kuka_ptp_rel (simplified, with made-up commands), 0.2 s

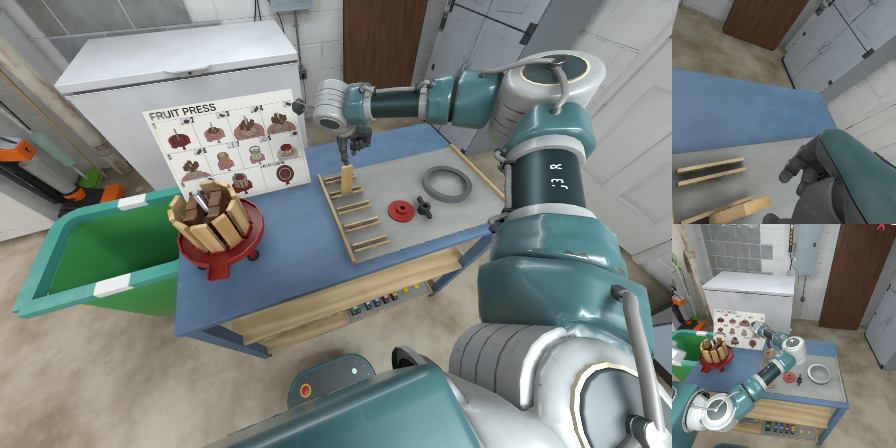R joints 103 41 -113 92 63 -84 99, 622 -236 170, -5 -5 -100, 70 -72 0, 20, tips 15 22 124, 15 71 126, 6 43 74, -10 40 66, -22 40 58. Torso joints 718. Base. Head -18 55. Camera 122 -26 598, 54 -18 -82, -32 -95 0

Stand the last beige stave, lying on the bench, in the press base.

PTP_REL {A1 -0.08, A2 5.90, A3 0.97, A4 4.14, A5 -2.25, A6 9.46, A7 -10.72}
SET_little({little_x -0.1, little_y -1.0, little_z 0.8})
